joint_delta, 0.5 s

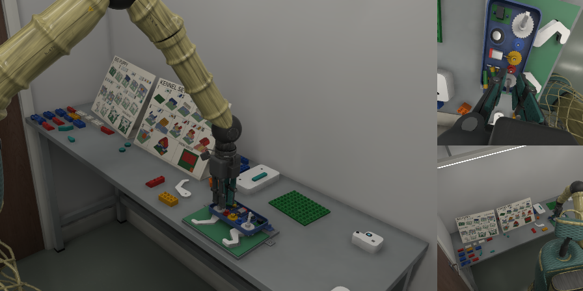R joints 132 4 -4 100 0 -32 75, 762 -291 80, 0 0 -100, -99 -16 0, 22. Torso joints 635. Base. Camera 170 -1220 781, 47 77 -43, 86 -51 3

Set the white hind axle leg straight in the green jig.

R518532480478484465459514 B500500500
